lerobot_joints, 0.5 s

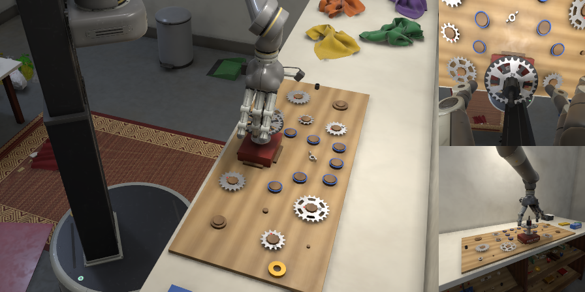R joints -23 88 -74 118 69 90 2, 436 -263 151, 0 0 -100, -55 -83 0, 138, tips 0 -82 176, 30 125 157, 0 79 178, -30 124 157. Torso joints 921. Base. Camera 22 -1268 924, 21 74 -64, 96 -28 -1
{"j1.pos": -23.4, "j2.pos": 88.2, "j3.pos": -74.4, "j4.pos": 118.0, "j5.pos": 69.3, "j6.pos": 89.8, "j7.pos": 2.0, "grip.pos": 90, "thumb_x.pos": 0.0, "thumb_y.pos": -81.9, "thumb_z.pos": 176.3, "index_x.pos": 30.3, "index_y.pos": 124.8, "index_z.pos": 157.0, "middle_x.pos": 0.0, "middle_y.pos": 79.2, "middle_z.pos": 177.9, "ring_x.pos": -30.3, "ring_y.pos": 124.2, "ring_z.pos": 157.1, "t1.pos": 921.0, "forward.pos": 0.0, "left.pos": 0.0, "turn_left.pos": 0.0}

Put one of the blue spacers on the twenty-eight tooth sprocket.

{"j1.pos": -21.6, "j2.pos": 85.3, "j3.pos": -76.5, "j4.pos": 117.6, "j5.pos": 65.2, "j6.pos": 90.5, "j7.pos": 1.1, "grip.pos": 69, "thumb_x.pos": 0.0, "thumb_y.pos": -68.2, "thumb_z.pos": 175.9, "index_x.pos": 30.3, "index_y.pos": 124.7, "index_z.pos": 157.1, "middle_x.pos": 0.0, "middle_y.pos": 56.6, "middle_z.pos": 178.0, "ring_x.pos": -30.3, "ring_y.pos": 124.4, "ring_z.pos": 156.9, "t1.pos": 921.0, "forward.pos": 0.0, "left.pos": 0.0, "turn_left.pos": 0.0}
